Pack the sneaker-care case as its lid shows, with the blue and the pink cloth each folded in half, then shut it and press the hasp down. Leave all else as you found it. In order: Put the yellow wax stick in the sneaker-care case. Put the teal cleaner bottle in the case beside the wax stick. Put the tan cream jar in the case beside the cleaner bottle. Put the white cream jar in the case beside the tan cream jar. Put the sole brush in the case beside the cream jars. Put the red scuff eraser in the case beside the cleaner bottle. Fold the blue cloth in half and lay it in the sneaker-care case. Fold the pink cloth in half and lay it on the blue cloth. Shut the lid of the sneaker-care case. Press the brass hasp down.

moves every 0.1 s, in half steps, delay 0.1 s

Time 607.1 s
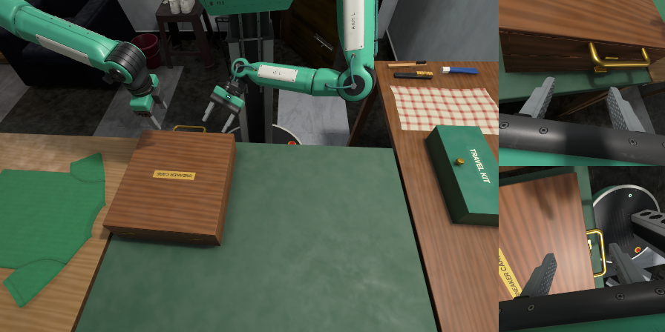C556 R420646400502599513511487598070e338564426 L457675415446557438416470545070e570631413

L553480529e540494505
L538486521e529496507
L520494511
hold
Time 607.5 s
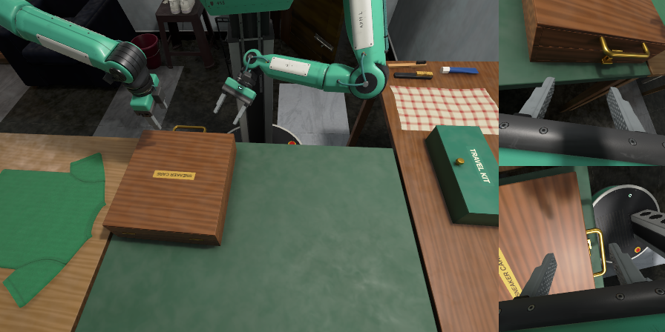C556 R420646400501599513511487598070e338565426 L467672420446557438416470545070e579630414

hold
hold
L501498502
hold
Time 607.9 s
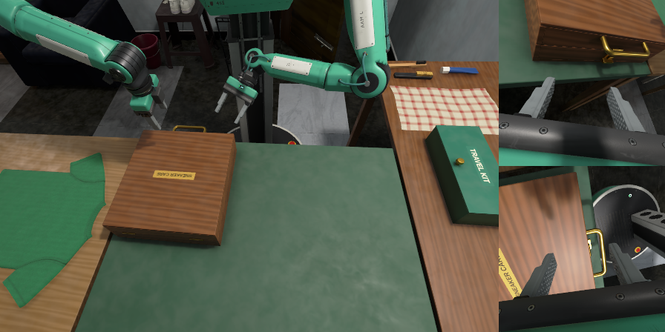C556 R420646400501599513511487598070e338564426 L468671421446557438416470545070e579630414

hold
hold
hold
hold
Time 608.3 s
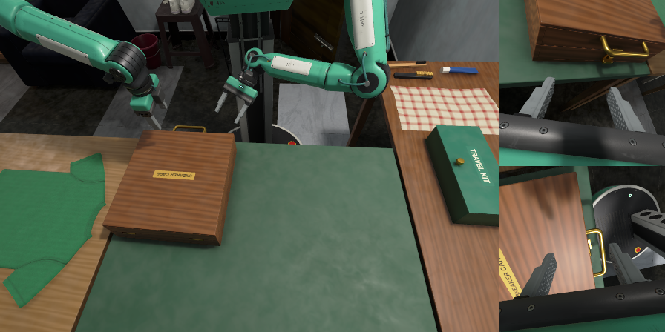C556 R420646400501599513511487598070e338565426 L468671421446557438416470545070e579630414

hold
hold
hold
hold
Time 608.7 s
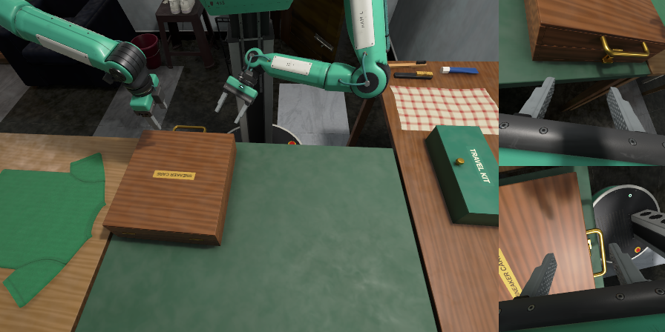C556 R420646400501599513511487598070e338565426 L468671421446557438416470545070e579630414

done
